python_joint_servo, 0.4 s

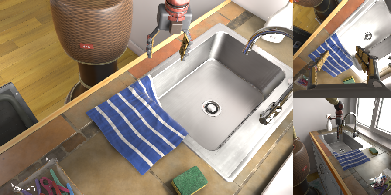R joints -40 4 32 97 0 48 31, 424 331 373, -1 0 -100, -15 99 0, 98. Torso joints 351. Camera 1060 248 1006, -58 4 -81, -6 99 9
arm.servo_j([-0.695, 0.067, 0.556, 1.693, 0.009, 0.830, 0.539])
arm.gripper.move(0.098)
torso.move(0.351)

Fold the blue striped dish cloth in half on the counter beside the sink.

arm.servo_j([-0.543, 0.197, 0.575, 1.598, 0.009, 0.769, 0.168])
arm.gripper.move(0.070)
